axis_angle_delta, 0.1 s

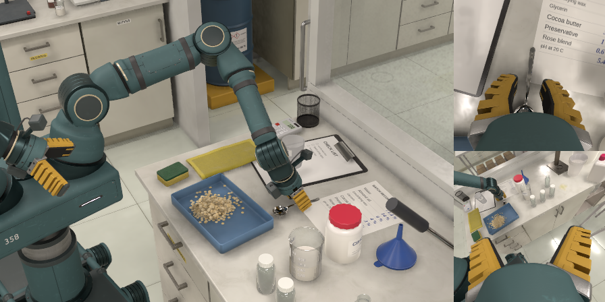R 402 -22 391, 41 69 -60, 84 -54 -4, 87. L 458 563 32, 8 42 -91, 98 -20 0, 38. Camera 1406 -386 1127, -65 49 -57, 63 78 -4

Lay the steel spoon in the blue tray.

right position: 0.0 0.0 0.0
left position: 0.0 0.2 -0.5; gripper: 3.7
